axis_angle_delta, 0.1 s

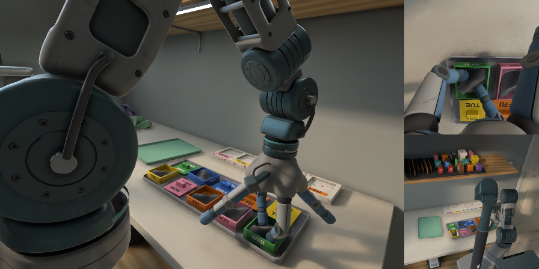R 453 -220 807, 0 -1 -100, 66 75 -1, 25, tips 0 -22 157, 128 0 134, 0 22 157, -128 0 134. Base. Camera 94 -367 1102, 69 66 -28, 70 -71 5

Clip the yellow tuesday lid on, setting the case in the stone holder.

gripper: 2.7; thumb: 0.0 0.0 0.0; index: 0.0 0.0 -0.1; middle: 0.0 0.3 0.0; ring: 0.0 0.0 0.0
base: 0.0 0.0 0.0
